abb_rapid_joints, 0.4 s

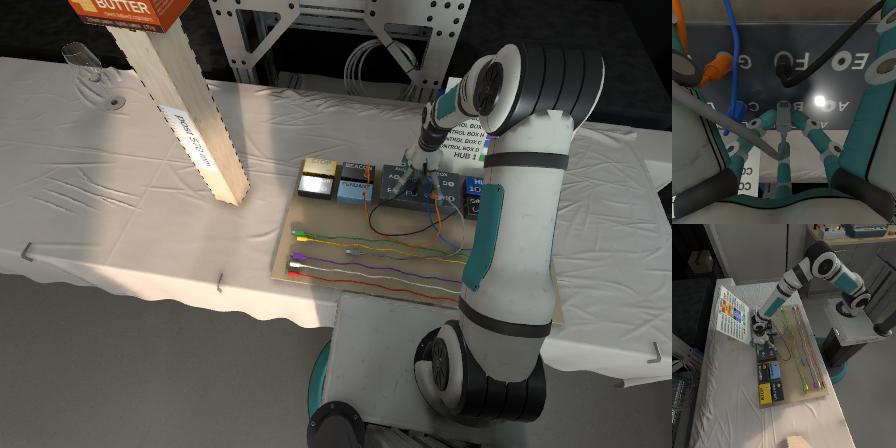R joints -5 45 96 0 35 -31, 632 45 86, 5 0 -100, 81 59 4, 113, tips 0 -119 127, 112 -36 129, 10 9 144, -36 50 148, -12 -7 144. Torso joints 663. Base. Camera 6 198 870, 46 8 -88, 17 -99 0
MoveAbsJ [-4.5,45.1,96.5,-0.4,35.4,-31.4], vmax, fine, tool0;
g_MoveTo 113.0;
Set_thumb [0.0,-118.6,126.6];
Set_index [111.8,-36.0,129.4];
Set_middle [9.9,8.9,143.6];
Set_ring [-36.1,49.8,147.5];
Set_little [-11.6,-6.8,143.9];
Set_torso [662.6];
Set_base [0.0,0.0,0.0];

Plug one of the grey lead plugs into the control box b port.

MoveAbsJ [-4.5,45.4,96.5,-0.4,35.1,-31.5], vmax, fine, tool0;
g_MoveTo 98.0;
Set_thumb [0.0,-118.3,126.6];
Set_index [111.7,-36.0,129.5];
Set_middle [0.3,0.7,136.8];
Set_ring [-36.0,49.5,147.5];
Set_little [-1.1,0.6,136.8];
Set_base [0.0,-0.1,0.0];
